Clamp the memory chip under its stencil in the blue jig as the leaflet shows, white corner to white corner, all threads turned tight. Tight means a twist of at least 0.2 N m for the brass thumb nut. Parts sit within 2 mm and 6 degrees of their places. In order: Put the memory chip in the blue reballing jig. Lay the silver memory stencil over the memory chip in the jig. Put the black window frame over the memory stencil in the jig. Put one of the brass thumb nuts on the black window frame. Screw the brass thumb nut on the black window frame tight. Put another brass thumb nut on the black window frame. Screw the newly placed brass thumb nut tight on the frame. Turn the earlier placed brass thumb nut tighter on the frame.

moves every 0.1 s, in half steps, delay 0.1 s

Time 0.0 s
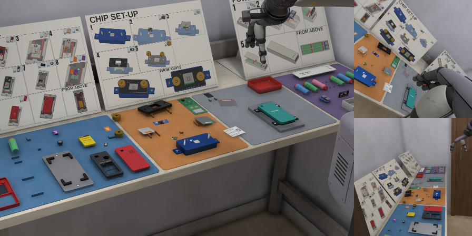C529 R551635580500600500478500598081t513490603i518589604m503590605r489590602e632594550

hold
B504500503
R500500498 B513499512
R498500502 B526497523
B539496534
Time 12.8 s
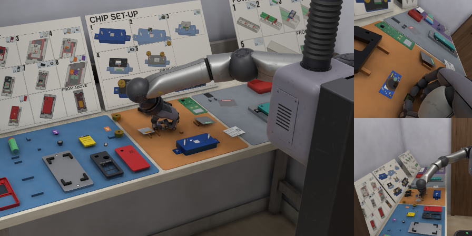C529 R498721634492597523595500533005t515526590i515549592m505537557r492534551e550657612

R500498500
R500494500
R502488500m500501499r500501499
R502480498t500502499i500497499m500501500
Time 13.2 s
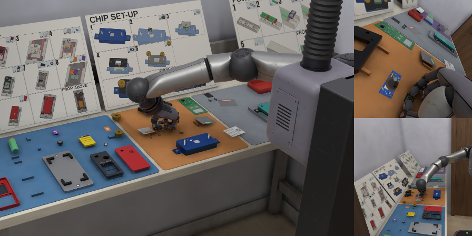C529 R498721634492597523595500533005t514526590i516549592m505537554r492534550e550657612

R502474498500502502500i500498499m500500501
R505462495499512508500m500500502r500500501
R511450489496524516500
R523442479492542529500m500500502e544448564
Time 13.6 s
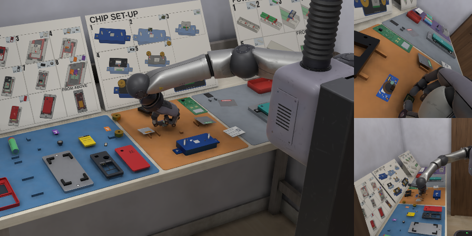C529 R498716633491597523596502529005t514526590i515549592m505537555r492535549e552654616

R538442467487556539500
R552452454483568542500
R559462445477574539500t501503499i501496499
R562474439474580531500t501504499
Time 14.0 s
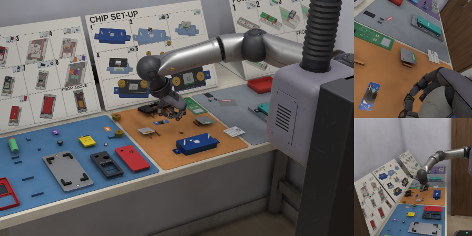C529 R504708628477595521597524498005t514526590i515549592m505537557r492535550e563647629

R562484435474582517500i501495498m500500499
R561496435474584499500t500505498m500500498r500501499
R554506438476582481500e526496517
R545514447480580465500r500501498
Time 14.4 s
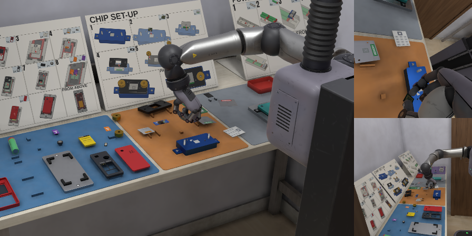C529 R515706617480596519580527447005t515526591i516549592m505537555r492535549e573648636

R536522454485574456500
R525528465490566452500
R517534474496554455500
R510538485498536468500t500504499i500497499r500500501
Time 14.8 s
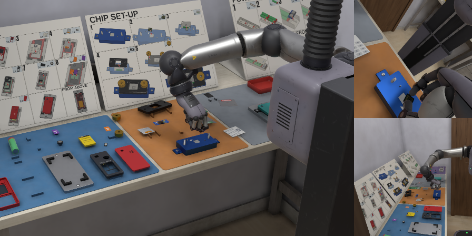C529 R521709611508599514559507420005t515526591i516549592m505537555r492536548e570650634

R505542491500520482500m500500501r500499502
R500532496
Ri501496498m500500502
hold
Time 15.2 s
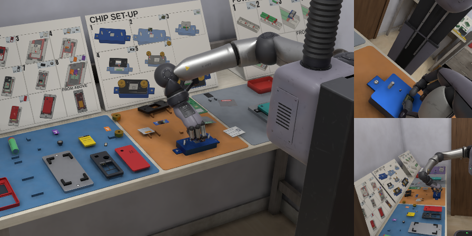C529 R522716609521597512549500413004t514526591i515549593m505537556r492535550e568654633

hold
hold
R500498498500500500500
R499498496500502500500
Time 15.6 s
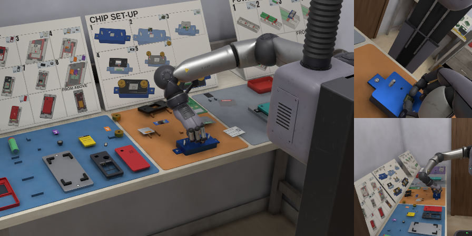C529 R522716609521597512549500413004t514526591i516549593m505537557r492535550e568654633

R497498494500506500500
R497502494
R499504496
R500506498
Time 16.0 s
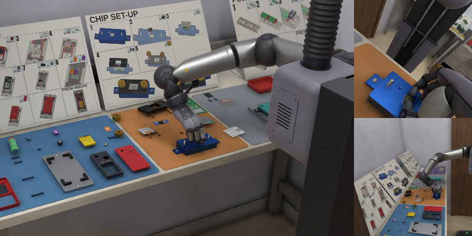C529 R521716609521597512547500412004t514526591i516549593m505537557r492535550e568655632

R500506498
hold
R500504498
R500498498
hold
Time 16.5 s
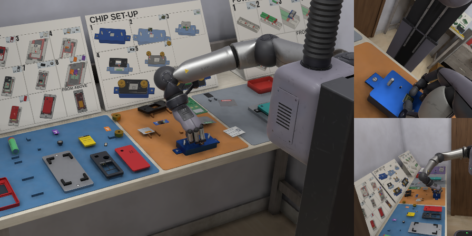C529 R521717609521597512547500412005t514526591i516549592m505537557r492535550e568655632

hold
hold
hold
hold
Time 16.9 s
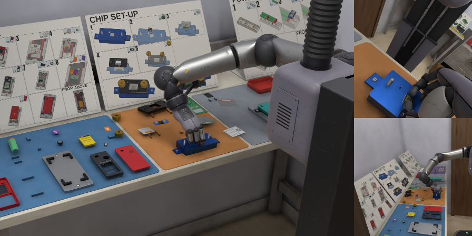C529 R521716608521597512547500412004t514526591i516549592m505537557r492535550e568655632

R500498498
R500496498
hold
R500498500
R500500500500500498500
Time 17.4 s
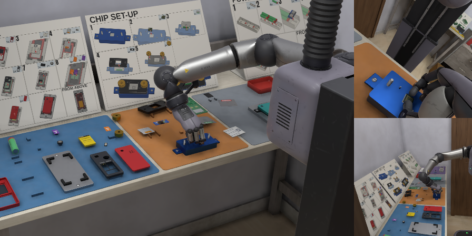C529 R521716608521597512547500412004t514526591i516549592m505537557r492535550e568655632

R500502500
hold
hold
Rt501504498r500500501
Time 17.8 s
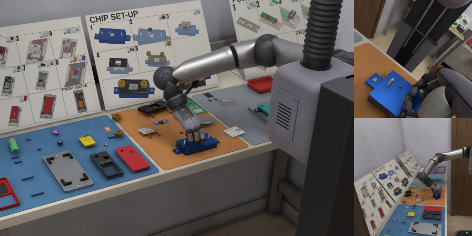C529 R521716609522597512547500412004t514526591i516549592m505537557r492535550e568655632

hold
hold
hold
Rt501503499i500497499
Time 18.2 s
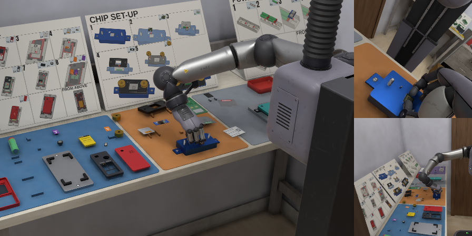C529 R521716609522597512547500412004t515526591i516549592m505537557r492535551e568655632

Rt500501500i500499500
Rt500499500i500501500
Rt500498500i500502500
Rt500496500i500504499
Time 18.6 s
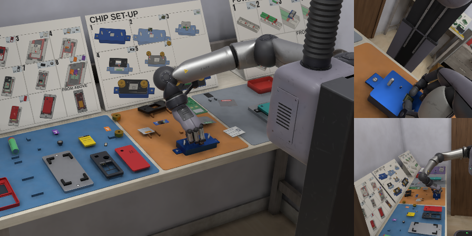C529 R521716609522597512547500412005t515525591i516549593m505537557r492535551e568655632

Rt499494500i499509499m500500502r500499502
Rt499497500i499507500m500500504r500499503
Ri499505500m500500504r500499503
R500498498m500500503r500500503
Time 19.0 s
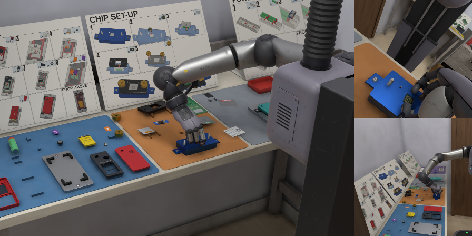C529 R521716609522597512547500412013t514521591i515557592m505537559r492534553e568655632

R498488498m500500502
R495478495
R493468495
R493468493
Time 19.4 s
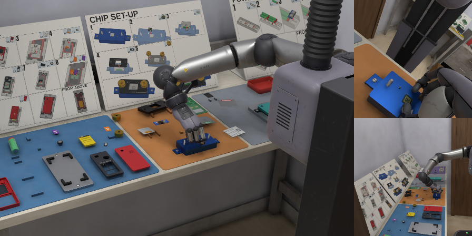C529 R521714609522597512547500412014t514521591i514558592m505537562r492534555e567654632

R497476496
hold
R500496498
hold
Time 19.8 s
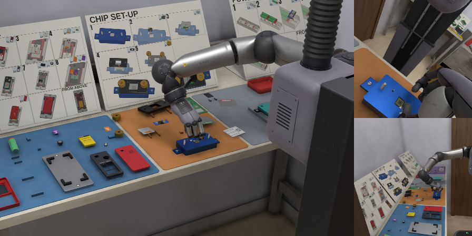C529 R520711608522597512547500412014t514521591i514558592m505537562r492534555e567652632

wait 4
R500500498
hold
hold
R502492500495488505500t499492500i499508500
R503484504492474513500t498489500i499510499
R507476509489454525500
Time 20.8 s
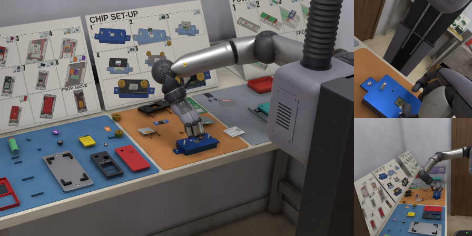C529 R520711608520597511550499413019t514518591i514561592m505537562r492534555e568652632

R508474515490438533500
R511474522494428535500t500499499
R513478526500422536500
R513480528508420533500t501500500
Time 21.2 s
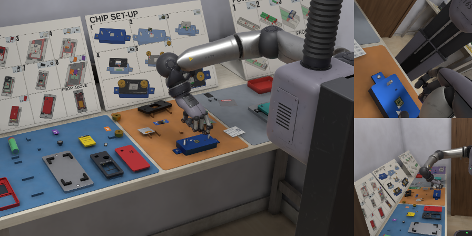C529 R521707611499600509576507435029t512511591i513568591m505537562r492534555e572648636

R512484532512418530500
R512486534519418523500
R514488536524418517500e529474514
R514490536529418512500e521472509
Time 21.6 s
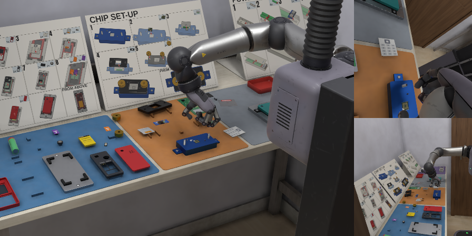C529 R522704617477597511594525478029t513511591i513568591m505537562r492534555e577642638

R513492538531420508500
R511494538534420502500
R511496540535420496500
R511498542535420492500
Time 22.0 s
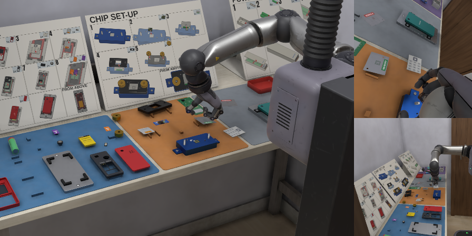C529 R524703623467593515592528527029t513511591i513568591m505537562r492534555e580637639

R511500542534420488500
R511500542530418488500
R511502542528418485500
R511504542524416487500
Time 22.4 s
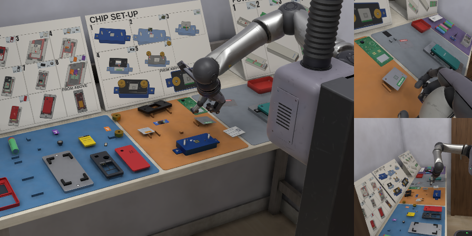C529 R526703631465592516570514570029t513511591i513568591m505537562r492534555e585632640

R511506542520416486500e561480516
R511508544513414490500
R511510544509414493500
R511514542502412500500
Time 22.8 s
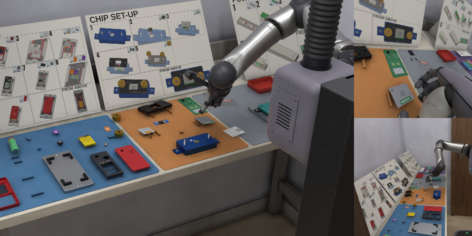C529 R528705638466593509529502596029t513511591i513568591m505537562r492534555e596628643

R509518539497412506500
R509522537492414515500
R510524533489418521500
R508526529489426527500
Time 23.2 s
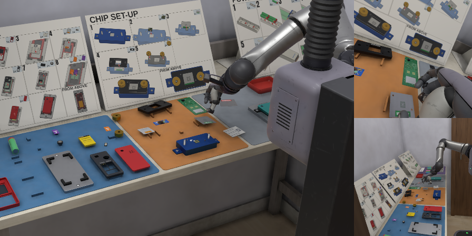C529 R529708644462592489479503598029t513511591i513568591m505537562r492534555e615630644

R507526523490436529500
R504526515493452525500
R503522508496466520500
R502516502497480512500
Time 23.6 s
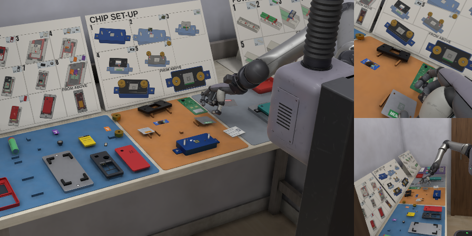C529 R530712647456585470446502584029t513511591i513568591m505537562r492534555e626636643

hold
hold
R498500498500500502500
hold
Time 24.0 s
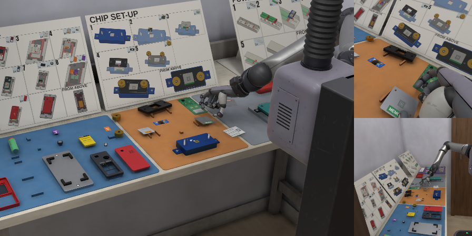C529 R530714647455583466441501581029t513511591i513568591m505537562r492534555e627637643

hold
hold
R497504496497498508500
R495508493492496517500
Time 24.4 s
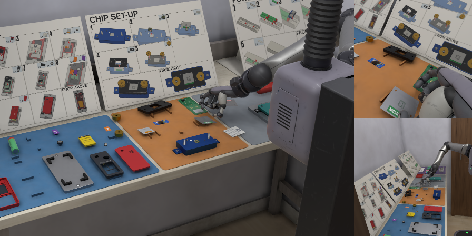C529 R530714647454582466441500581029t513511591i513568591m505537562r492534555e627638643

R493516493489494527500
R493522493488494529500
R495526493491496521500
R499526496
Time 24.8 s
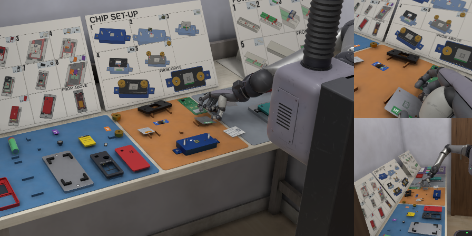C529 R528717646444572459438496579029t513511591i513568591m505537562r492534555e632650642

R500518498497500506500
hold
hold
R498500498t500504500i500496501
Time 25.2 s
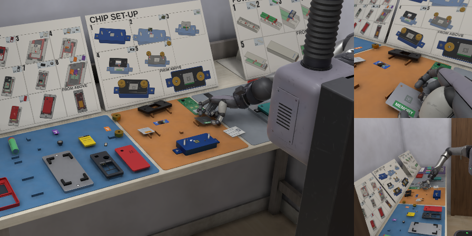C529 R529719646443571459438496579029t513511591i513568591m505537562r492534555e633654642

Rt500506500i500495501
hold
Rt500501500i500499500
Rt500502499i501497498r500500499
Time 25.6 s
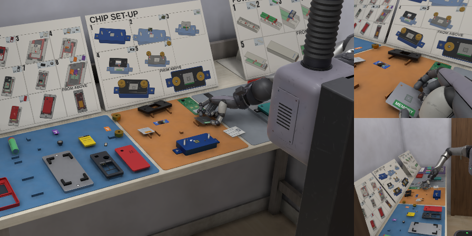C529 R529719646442570459438496579025t513513591i513565592m505537562r492534555e633654642

Rt500503499i501495498m500500497r500500497
hold
Rt500504499
Rm500500497r500500498
